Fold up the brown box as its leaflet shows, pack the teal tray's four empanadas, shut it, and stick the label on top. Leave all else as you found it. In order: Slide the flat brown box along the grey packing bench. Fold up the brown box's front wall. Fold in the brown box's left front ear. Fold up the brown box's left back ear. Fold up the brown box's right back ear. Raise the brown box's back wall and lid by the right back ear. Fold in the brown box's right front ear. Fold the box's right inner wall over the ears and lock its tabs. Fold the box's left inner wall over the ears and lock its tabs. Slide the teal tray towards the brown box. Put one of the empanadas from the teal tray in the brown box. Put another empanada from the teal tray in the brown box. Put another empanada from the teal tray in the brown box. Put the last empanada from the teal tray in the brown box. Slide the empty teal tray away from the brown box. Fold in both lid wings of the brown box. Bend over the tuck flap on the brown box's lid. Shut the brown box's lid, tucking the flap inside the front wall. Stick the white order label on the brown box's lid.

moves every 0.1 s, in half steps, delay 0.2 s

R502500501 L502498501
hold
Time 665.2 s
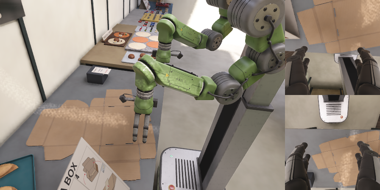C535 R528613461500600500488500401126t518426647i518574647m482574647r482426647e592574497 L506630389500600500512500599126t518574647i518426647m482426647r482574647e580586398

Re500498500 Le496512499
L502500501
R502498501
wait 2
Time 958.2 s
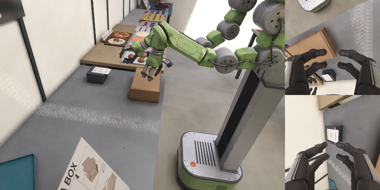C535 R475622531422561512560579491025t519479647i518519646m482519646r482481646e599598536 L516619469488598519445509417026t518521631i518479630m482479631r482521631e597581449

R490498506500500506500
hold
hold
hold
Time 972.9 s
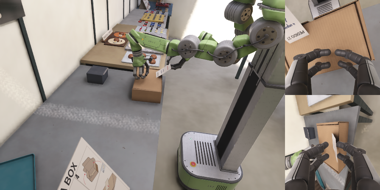C535 R551628529431572507572569492019t519483647i518518647m482520647r482482647e659616551 L508643508527596497457509410008t518512630i518488630m482488630r482522637e562577477

Rt500506500i500494500m500494500r500506500 L496480427499500504500
R500502500t500506500i500494500m500494500r500506500 L496486443499500504500
R500502500t500506500i500494500m500494500r500506500 L498492467
Ri500494499m500494499r500506499
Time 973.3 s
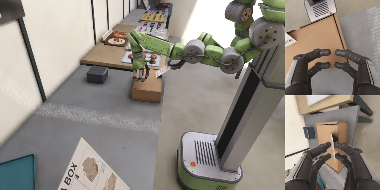C535 R552629528431572507572569492004t519491647i518511647m482513647r482490647e659616551 L507638491522597498457508410008t518512630i518488630m482488630r482513631e566580467

Rt500501499i500498499m500494499r500504499
Rt500504498i500493497m500495498r500505497
Rt500508496i500489495m500491496r500510495
Rt500511495i500485493m500488494r500514493
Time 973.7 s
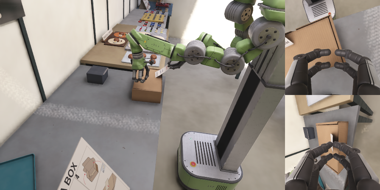C535 R551629529431572507572569492000t519494647i518508647m482508647r482494647e659616551 L507638488522598498457508410008t518512630i518488630m482488630r482512631e566580465

Rt500510495i500486493r500513494
hold
hold
hold
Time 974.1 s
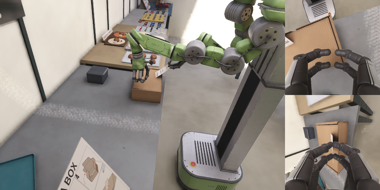C535 R551629529431572507572569492000t519495646i518507647m482507646r482495646e659616551 L507638488522598498457508410008t518512630i518488630m482488630r482512631e566580465

hold
R504498499
L502500499
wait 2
L501498498
R500496500502502501500
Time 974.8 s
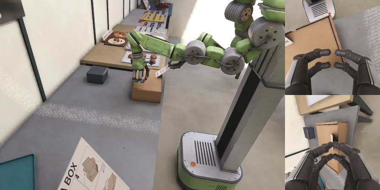C535 R552629529431572507572569492000t519495646i518507647m482507646r482495646e659616551 L507638488522598498457508410008t518512630i518488630m482488630r482512631e566580465

R495476495508506508500
R487458486512510518500
R469462477511508521500
R454480471508504519500
R445492467504502516500
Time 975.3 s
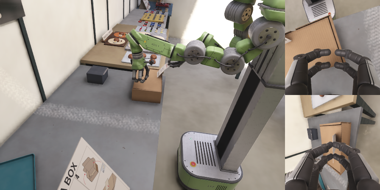C535 R550625528427567513567574493000t519495646i518507647m482507646r482495646e657616552 L507638488522598498457508410008t518512630i518488630m482488630r482512631e566580465

R445498467502500515500
R445502467500500515500
R444506469501500513500
R446512469501500511500
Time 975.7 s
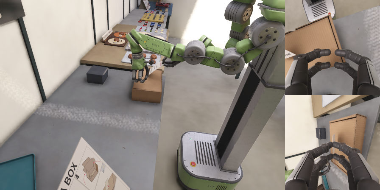C535 R539622522421558517558581494000t519495646i518507647m482507646r482495646e648619548 L507638488522598498457508410008t518512630i518488630m482488630r482512631e566580465

R454524471502498509500
R472542480499498502500
R495556488498500493500
R514562495498500485500
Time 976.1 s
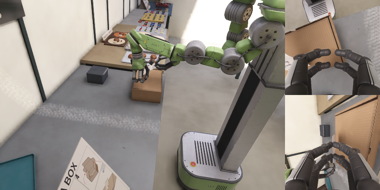C535 R528625516416552518552585495000t519495646i518507647m482507646r482495646e640621543 L507638488522598498457508410008t518512630i518488630m482488630r482512631e566580465

R524560496497500479500
R523554498497500479500
R519544499497500481500
R513528499499500487500
